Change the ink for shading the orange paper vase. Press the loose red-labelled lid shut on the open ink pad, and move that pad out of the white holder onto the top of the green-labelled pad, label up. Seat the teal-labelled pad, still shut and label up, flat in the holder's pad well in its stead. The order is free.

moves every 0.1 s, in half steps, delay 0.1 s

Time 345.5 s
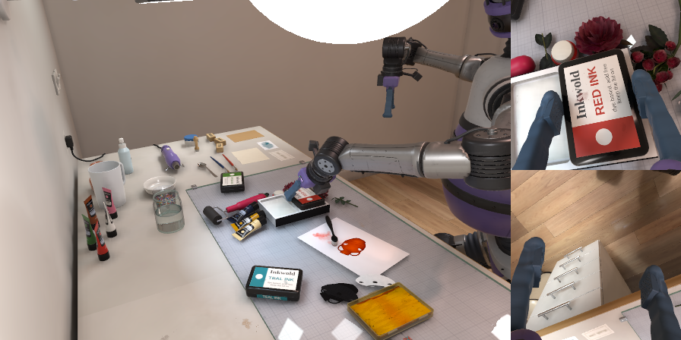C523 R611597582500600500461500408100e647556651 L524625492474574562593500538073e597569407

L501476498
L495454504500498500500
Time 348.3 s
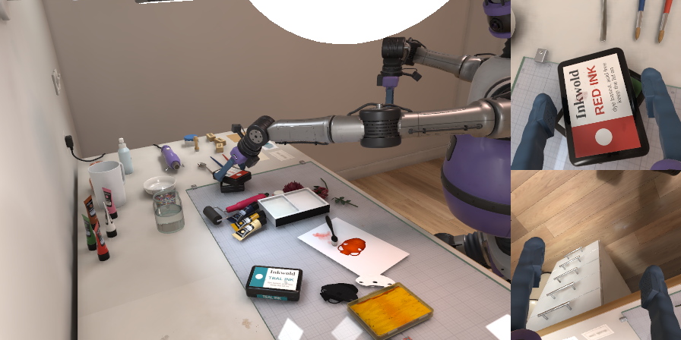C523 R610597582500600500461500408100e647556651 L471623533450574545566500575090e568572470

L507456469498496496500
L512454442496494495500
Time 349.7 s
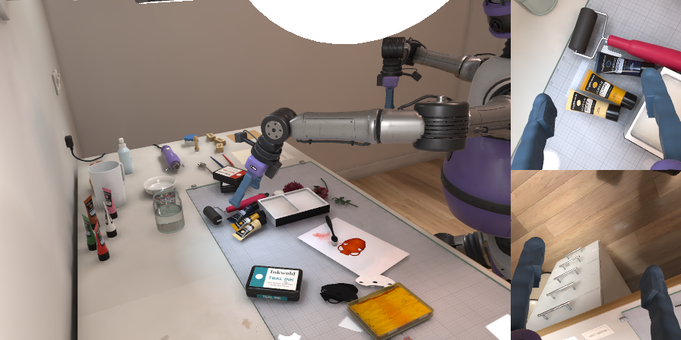C523 R610597582500600500461500408100e647557651 L485612466457588521544500590090e582559426

L523506394495488490500e529498464
L524506395495488490500
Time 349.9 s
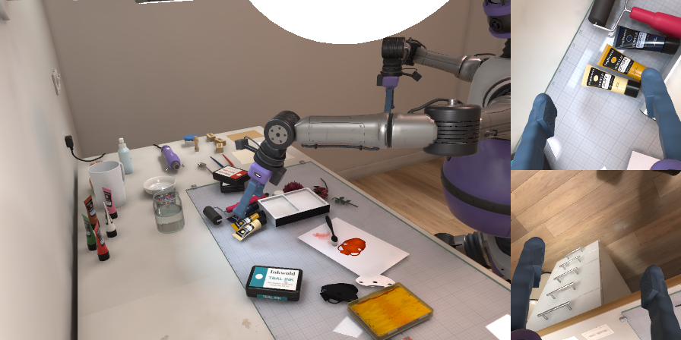C523 R610597582500600500461500408100e647557651 L487613455460590517540500592090e585559421

L523506397496488488500
L522508396497488489500
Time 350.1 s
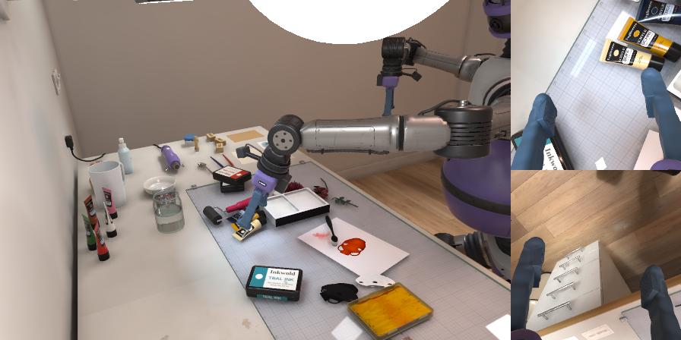C523 R610597582500600500461500408100e647557651 L490613443463592514536500593090e588559417

L523510397497488489500
L523512397496488491500
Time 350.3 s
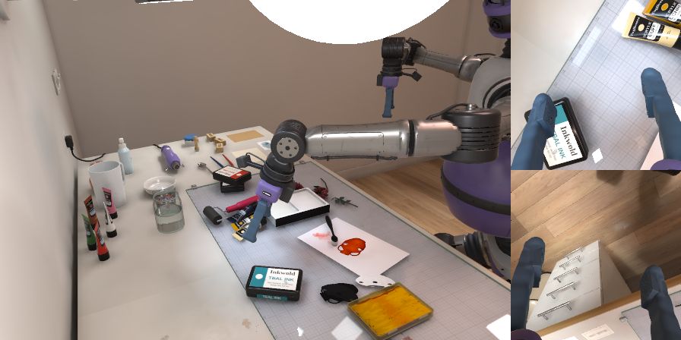C523 R610597582500600500461500408100e647557651 L492614432466593512532500595090e590560414

L521514405496488491500
L519516415496488491500
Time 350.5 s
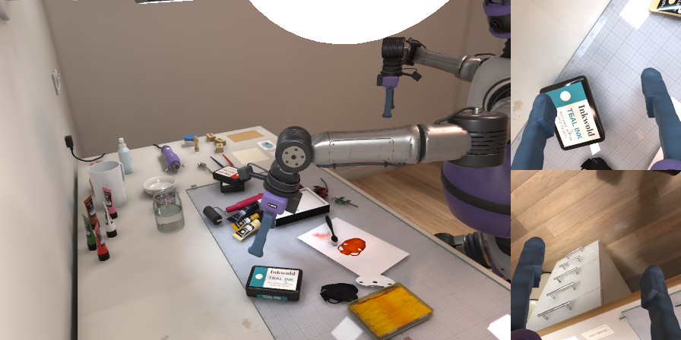C523 R610597582500600500461500408100e647557651 L495615420469595509527500596090e592561412

L514518438497492493500
L510518461498496496500
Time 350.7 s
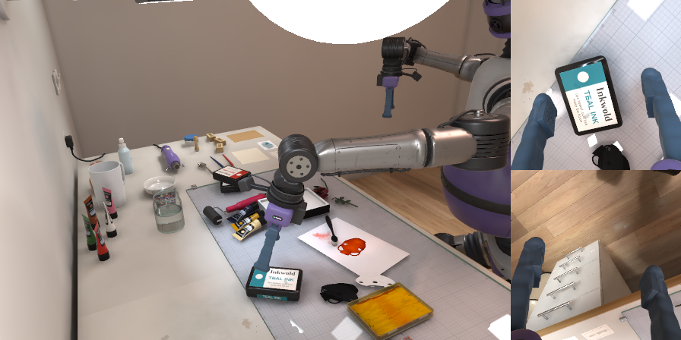C523 R610597582500600500461500408100e647557651 L497617412472596507523500597090e592562411

L504510482498498496500
hold
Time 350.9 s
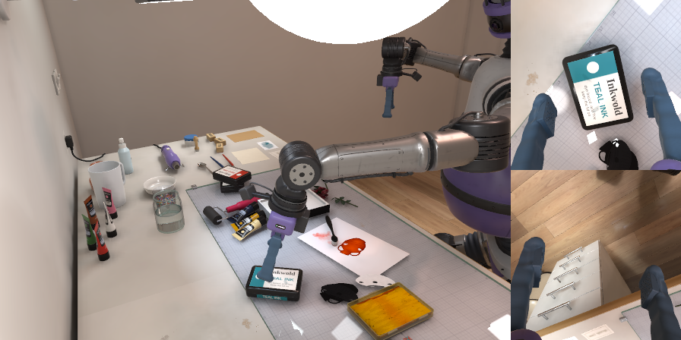C523 R610597582500600500461500408100e647557651 L498619408473596506522500597090e593563411

L499500502
hold
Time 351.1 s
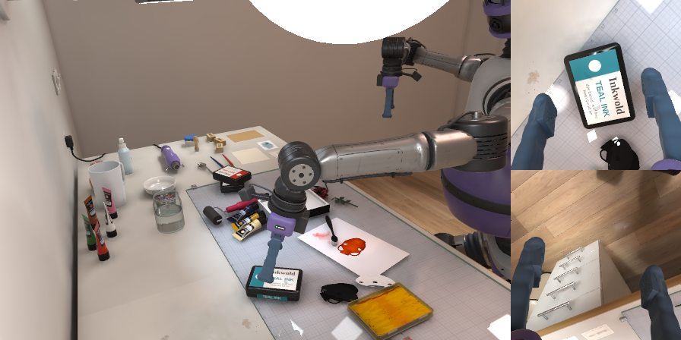C523 R610597582500600500461500408100e647556651 L498619408473596506522500598090e592563412

hold
hold
L503510499
